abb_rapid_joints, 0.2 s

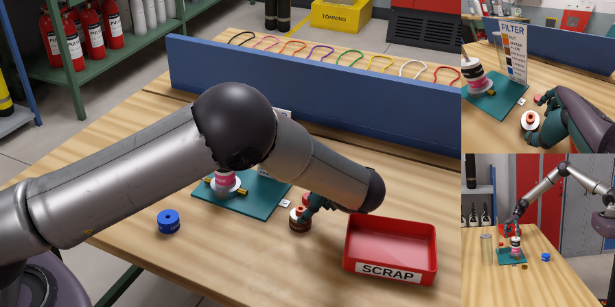R joints 39 67 22 71 38 45 -68, 634 -100 53, -17 47 -87, 94 34 0, 39, tips 16 10 124, 15 83 126, 7 43 73, -10 40 64, -21 39 57. Torso joints 711. Base. Camera -23 -532 762, 58 57 -59, 68 -73 -5
MoveAbsJ [38.7,67.2,22.2,70.5,37.6,45.1,-68.0], vmax, fine, tool0;
g_MoveTo 38.8;
Set_thumb [15.6,9.6,124.4];
Set_index [15.1,83.4,125.7];
Set_middle [6.6,43.5,72.5];
Set_ring [-9.6,39.8,63.6];
Set_little [-21.4,38.9,57.1];
Set_torso [710.6];
Set_base [0.0,0.0,0.0];

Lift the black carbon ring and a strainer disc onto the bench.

MoveAbsJ [37.4,60.9,24.3,78.6,39.2,40.8,-66.5], vmax, fine, tool0;
g_MoveTo 38.9;
Set_thumb [15.6,9.8,124.4];
Set_index [15.0,84.1,125.7];
Set_middle [6.6,43.5,74.5];
Set_ring [-9.7,40.1,65.1];
Set_little [-21.1,39.1,58.4];
